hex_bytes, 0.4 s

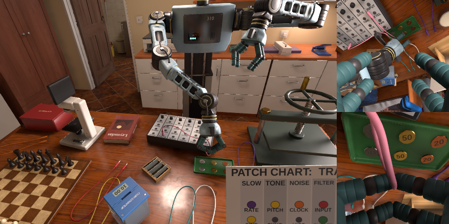R 147 566 519, 1 86 -50, 100 0 2, 0, tips 19 -3 109, 19 6 109, -19 4 110, -19 -5 109. L 286 257 697, -32 90 -30, 68 0 -73, 48, tips 19 32 131, 19 -32 131, -19 -32 131, -19 32 131. Base. Camera 1402, -3 56 83, 100 5 0

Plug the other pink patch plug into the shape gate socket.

806805807800800800FFF800800800800800800800800800800800800800800800800800800927800800800800800800800800800800800800800800800
